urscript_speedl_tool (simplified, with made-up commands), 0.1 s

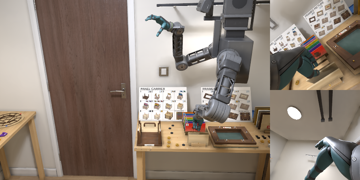R 114 158 1579, -70 34 -63, -48 -88 5, 96, tips 15 -12 123, 21 106 124, 4 106 125, -13 107 122. L 430 865 1507, -1 100 1, -7 1 -100, 12, tips 15 -33 125, 21 -61 125, 4 -60 125, -12 -61 122. Base. Camera 992, -1 35 94, 100 3 0

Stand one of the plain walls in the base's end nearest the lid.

right: speedl(in_tool([0.000, 0.000, 0.000, 0.00, 0.00, 0.00]), a=5)
right: rq_move(0)
right: set_thumb([0.000, 0.000, 0.000])
right: set_index([0.000, 0.000, 0.000])
right: set_middle([0.000, 0.000, 0.000])
right: set_ring([0.000, 0.000, 0.000])
left: speedl(in_tool([0.003, 0.006, 0.009, 0.00, 0.00, 0.00]), a=5)
left: rq_move(222)
left: set_thumb([0.000, 0.000, 0.000])
left: set_index([0.000, 0.000, 0.000])
left: set_middle([0.000, 0.000, 0.000])
left: set_ring([0.000, 0.000, 0.000])
set_base([0.000, 0.000, 0.00])
